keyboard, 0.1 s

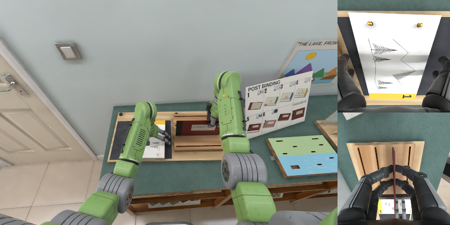R 214 640 456, 0 100 0, 2 0 -100, 0, tips 18 -5 145, 18 7 146, -18 7 146, -18 -5 146. L -95 762 424, 0 100 1, -100 0 0, 126, tips 18 97 130, 18 -97 132, -18 -97 132, -18 98 132. Base. Camera 796, 0 78 63, 100 0 0

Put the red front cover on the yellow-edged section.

R> a8 r12 w1 L> a4 r11 s3 i2 e1 j2
